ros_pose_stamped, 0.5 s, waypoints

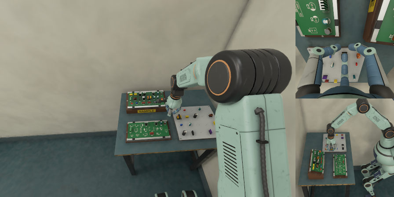R 499 23 68, 0 2 -100, 87 -50 -1, 23, tips 0 -19 146, 17 10 147, -17 10 147. Base. Camera 55 205 685, 68 -5 -73, -7 -100 0
pose: {position: {x: 0.4989, y: 0.0227, z: 0.0679}, orientation: {x: -0.866, y: -0.500, z: -0.007, w: 0.010}}
gripper: {position: 0.0230}
thumb: {thumb_x: 0.0000, thumb_y: -0.0194, thumb_z: 0.1461}
index: {index_x: 0.0170, index_y: 0.0096, index_z: 0.1465}
middle: {middle_x: -0.0170, middle_y: 0.0096, middle_z: 0.1470}
base: {forward: 0.0000, left: 0.0000, turn_left: 0.000}

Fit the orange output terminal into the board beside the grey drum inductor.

pose: {position: {x: 0.5558, y: -0.0405, z: 0.0422}, orientation: {x: -0.866, y: -0.500, z: -0.002, w: 0.003}}
gripper: {position: 0.0225}
index: {index_x: 0.0168, index_y: 0.0094, index_z: 0.1464}
middle: {middle_x: -0.0170, middle_y: 0.0095, middle_z: 0.1471}
base: {forward: -0.0001, left: 0.0001, turn_left: 0.000}
